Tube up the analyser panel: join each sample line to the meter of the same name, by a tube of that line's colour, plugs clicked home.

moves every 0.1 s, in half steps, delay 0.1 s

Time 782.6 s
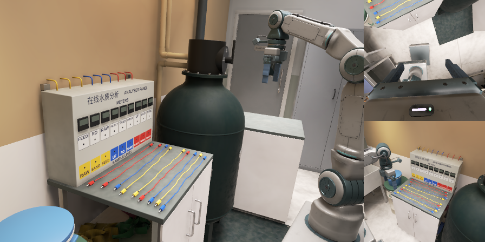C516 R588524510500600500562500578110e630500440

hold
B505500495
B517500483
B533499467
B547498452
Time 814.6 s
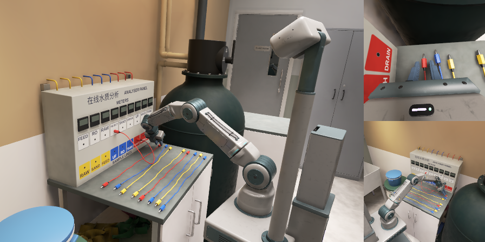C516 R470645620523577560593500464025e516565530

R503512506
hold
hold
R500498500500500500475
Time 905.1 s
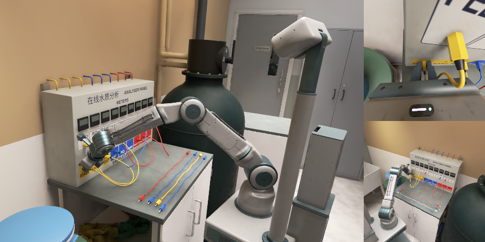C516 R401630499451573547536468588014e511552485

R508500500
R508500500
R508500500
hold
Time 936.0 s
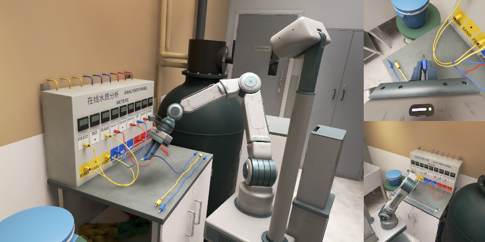C516 R465609505451581469444498583014e576531533

R475456583507540504500
R478460583509538505500
R478466586510538504500
R478470586512538505500
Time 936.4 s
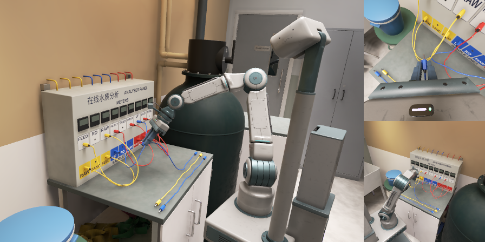C516 R460601522442581488469492595014e578525523

R478476589513538507500
R480478590513538507500
R480482590516536506500
R481486591517536505500
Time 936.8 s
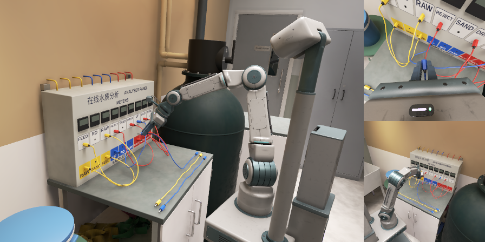C516 R456596541439578511495482598014e573522514

R480492593517536505500
R479502594516536504500
R476530592514534502500
R477556585513530501500
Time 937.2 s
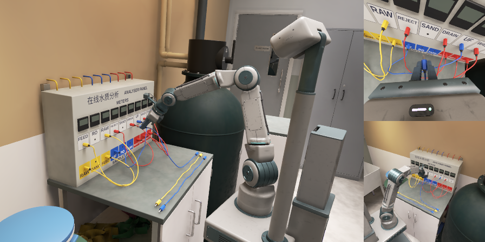C516 R451598560443574535521472594014e563524512

R478582569508522500500
R481596553503516500500
R482602543500512500500
R483598539499510499500e436540525
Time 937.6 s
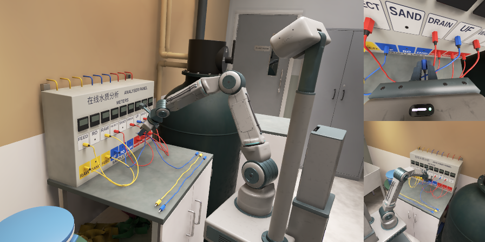C516 R447616573448573544533469589014e549530517

R487580529500506497500e447534519
R492556520501504499500e461526510
R495530509500502500500e476514502
R497514506500502500500e489508500
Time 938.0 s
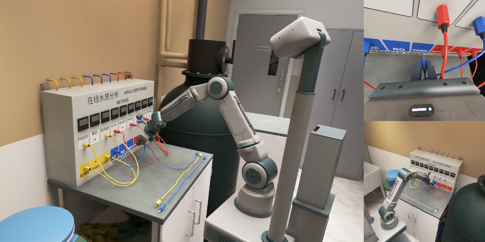C516 R444629577450574546536469588014e540536519

hold
R501502501
hold
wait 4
R489500503
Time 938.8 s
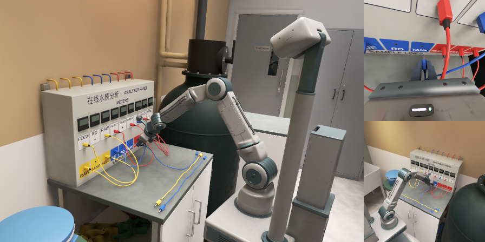C516 R444629577451574546536469588014e540536519

R479502505500502500500
R473502508
R473500508500502503500
R476500508
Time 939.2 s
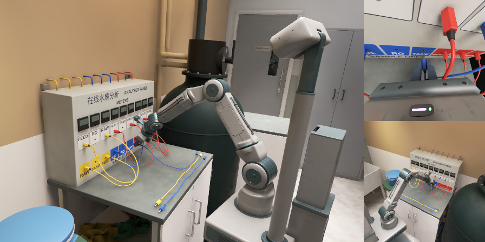C516 R439629579451573547537469587014e537539521

R478500507
R478500507500498500500
R475500507500496500500
R465500506500494503500
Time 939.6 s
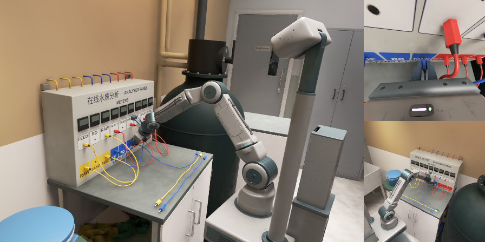C516 R436630580451573547537469588014e535541524

R459502506502494504500
R458502505502494504500
R455502505500492506500
R458502502
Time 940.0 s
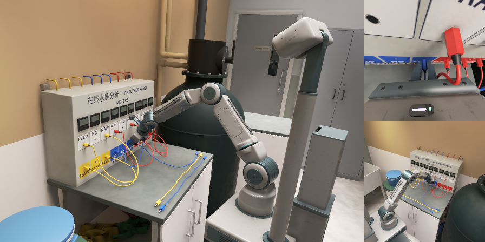C516 R434630581451574546536469588014e534543525

hold
R473500500502496507500
R486500501503500506500
R494500500502502504500
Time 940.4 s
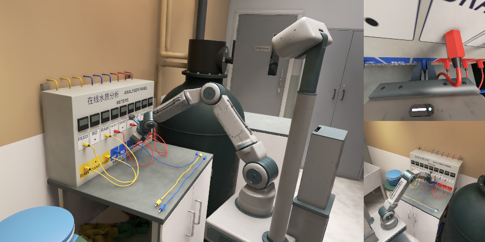C516 R434630581451574547536469588014e534543525

R500500500500502503500
R500500500
hold
R501498501
hold
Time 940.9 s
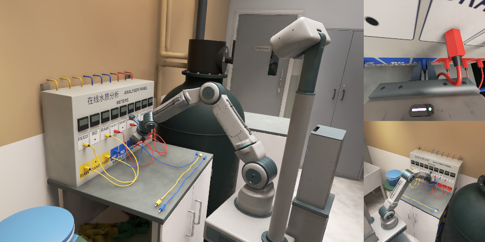C516 R434630581451573547537469588014e534542524

hold
R501498501500502500511
hold
hold
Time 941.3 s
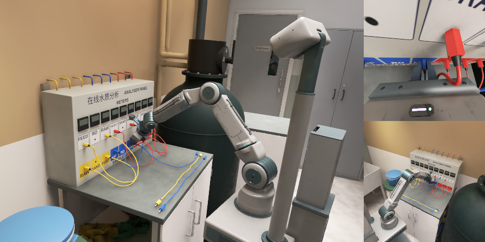C516 R434630581451573547537469588014e534542524

hold
R500498497
R509484487
R523466475499500501500
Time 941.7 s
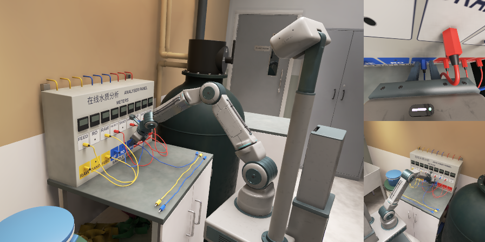C516 R435629581451573547538469587025e535541523

R537442463493502505500
R549430455486506506500
R556422451481510509500
R559420448476514511500
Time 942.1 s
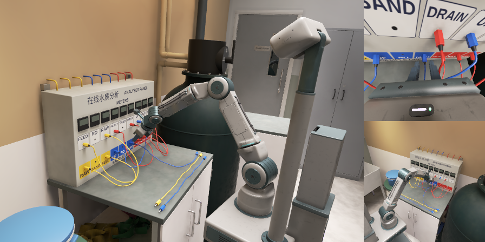C516 R443617573450574544541476588025e548531518

R566424455475518512500
R575434466478522512500
R586454483482530511500
R592478500486536509500
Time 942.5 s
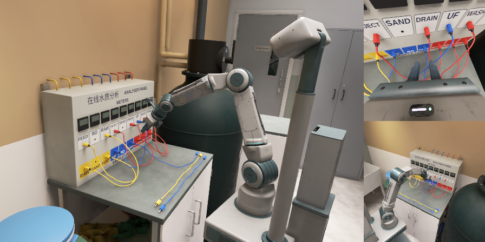C516 R457602565448576539555494584025e564522508

R594502521492538506500
R594516534496538502500
R592524538499540499500
R591526540500540500500
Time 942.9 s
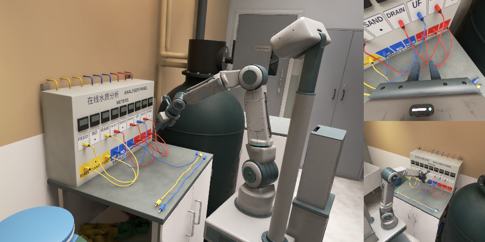C516 R477602570457577548575501566025e570519499

R591526540500540500500
R590526541501540499500
R590528541500540497500
R588530540500540500500
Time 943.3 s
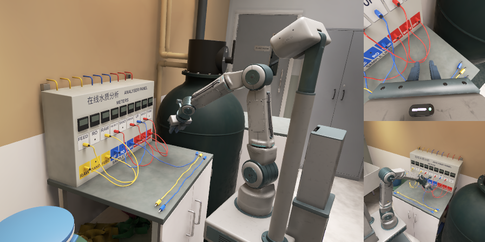C516 R495608578473577558591500542025e572519497

R588534540500540500500
R584542539500538500500
R578554539500540500500
R573566539501540499500e477514549
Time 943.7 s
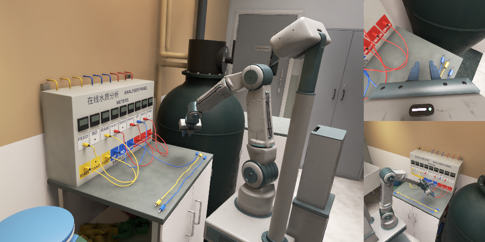C516 R513616587490577563599501515025e571520501

R560576538501536499500e467520562
R547584535500532500500
R529572524500524500500
R516554515500516500500
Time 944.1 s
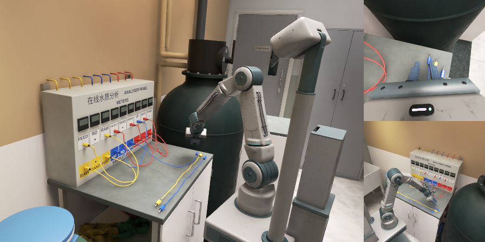C516 R525632595506577564599500490025e563524514

R507530507500508500500
R501514501
R500504500
hold
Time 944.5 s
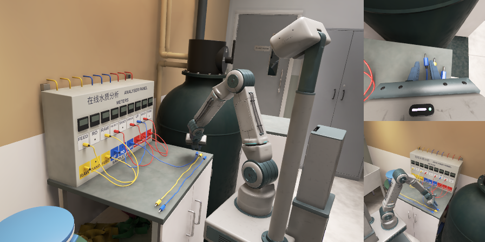C516 R526638596510577563599500485025e561526517

hold
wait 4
R499514507500502500500
R501526514
R502532515
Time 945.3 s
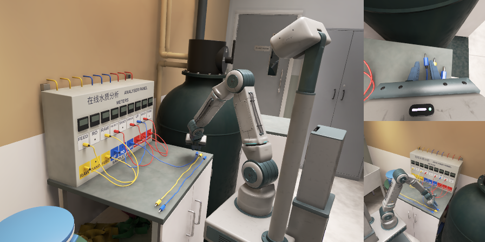C516 R526640597510577563599500484025e559528519

R503528511
R502524510
R500520511
hold
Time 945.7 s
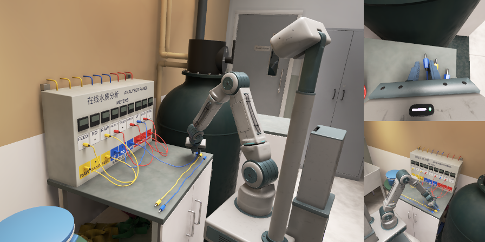C516 R527646600510577563599500484025e556530523

hold
hold
R500500500500500500475
hold
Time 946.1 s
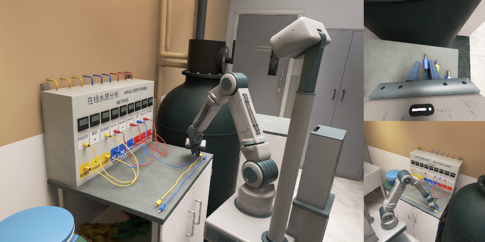C516 R527647600510577563599500484024e556530524

hold
hold
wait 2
R500478500
R496454502500496500500
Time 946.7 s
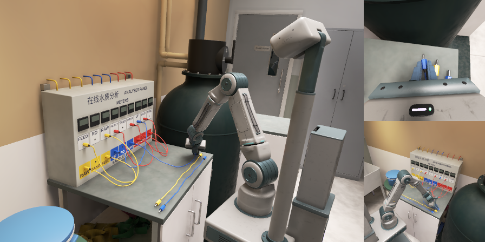C516 R527645600510577563599500484014e557530523

R482428508497486500500
R467418516496476502500
R456414522494468500500
R451416523494464500500
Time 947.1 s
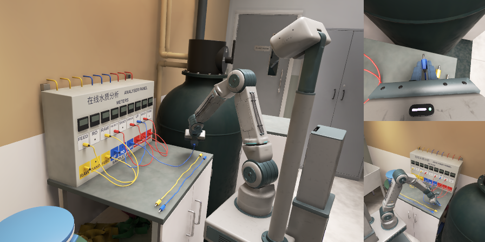C516 R521629603501578562600500499014e564525516

R449422523494462500500
R447430522496460499500
R447436522497460500500
R447442522497460500500
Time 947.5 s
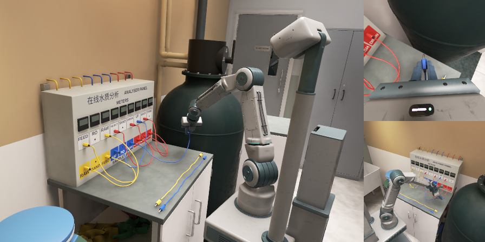C516 R510614607484580557597500526014e571523516

R449450523499460499500e527508533
R449458523500460500500
R449464523500460500500
R449466521501460501500
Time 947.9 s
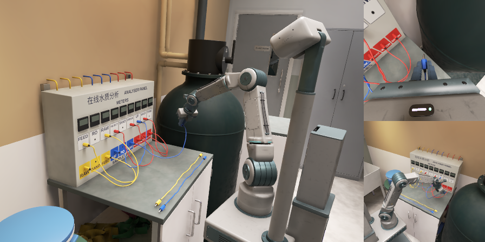C516 R499604612469581550586500552014e576526523

R449472521501460501500
R449478521501460501500
R447484522503460503500
R447488522504462504500
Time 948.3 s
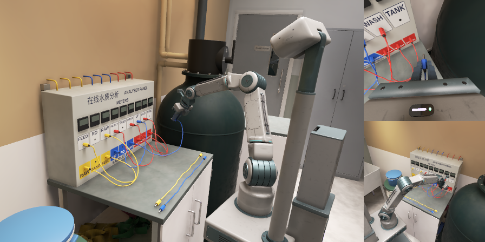C516 R489599616455580540567500574014e579532535

R447492522503462506500
R440496524503462506500
R426506530502468504500
R417514535503474503500e455574570
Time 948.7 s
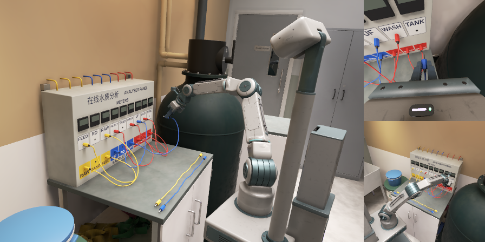C516 R476598622444578529546501589014e578543549

R428518529501486501500
R449514521
R472506510501500501500
R485502505
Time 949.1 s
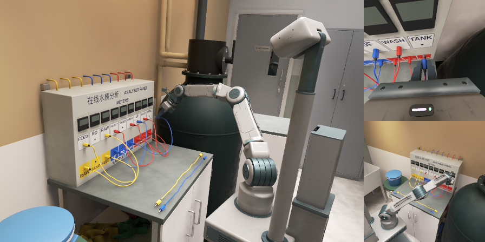C516 R464602626442577526540500591014e569552556

hold
hold
R500500500
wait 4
R486500506500498500500
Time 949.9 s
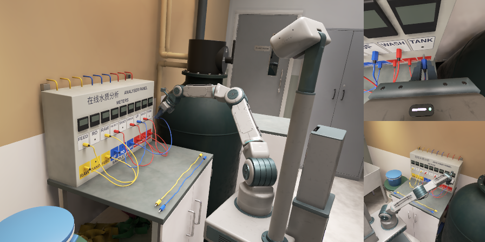C516 R464602627441577526541500591014e568553557

R472500513
R465502514
R468500511
R469498510
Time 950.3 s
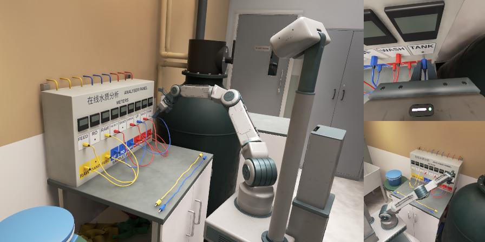C516 R459602629441577525540500592014e561558558

R466500510500500503500
R455500510502498507500
R451500509503498508500
R444500511503500511500
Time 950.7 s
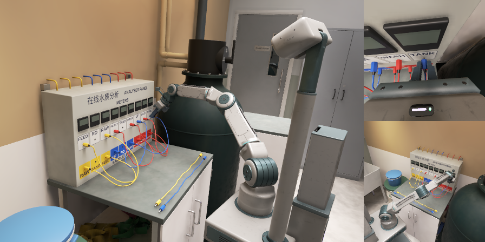C516 R456602630442578523539501592014e556562559

R441500508503500511500
R448500504
R453502503
R470502503505500507500
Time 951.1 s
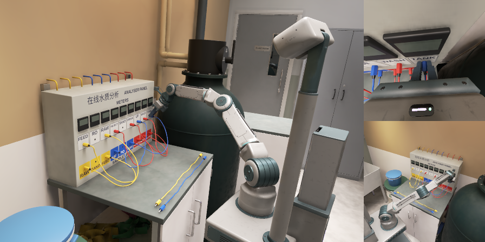C516 R454602630442578524539501592014e554563559

R486502501503500506500
R499502499503500503500
R507502498501500501500
R508502497500500500500
